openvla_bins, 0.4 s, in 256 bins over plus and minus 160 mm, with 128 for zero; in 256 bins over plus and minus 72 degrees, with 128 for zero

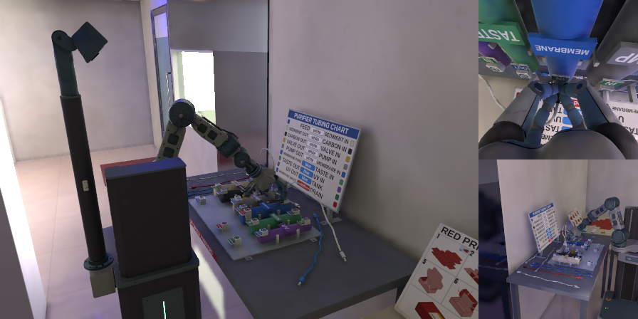R 181 154 1495, 67 62 40, 16 -65 74, 6, tips 0 -9 159, 10 0 159, 0 16 157, -15 0 157. Base. Camera 728, -2 -95 -32

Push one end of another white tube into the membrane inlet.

127 124 125 128 127 130 40 128 112 129 144 128 130 128 136 129 120 128 129 128 128 128
